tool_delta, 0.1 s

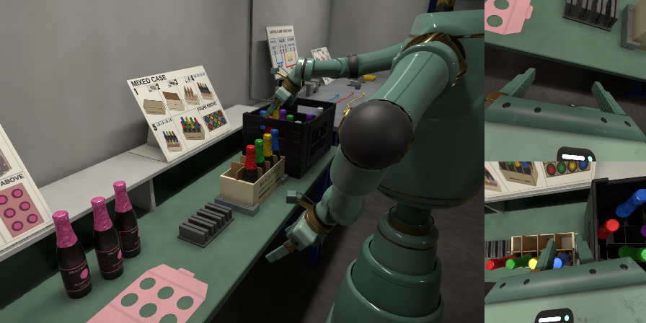R 102 334 1182, -55 81 20, 36 1 93, 38. L 104 526 661, -56 77 32, 49 -1 87, 110. Base. Camera 610, 0 41 91, 100 -1 0

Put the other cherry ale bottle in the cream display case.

R502553501493497509500 L500500500
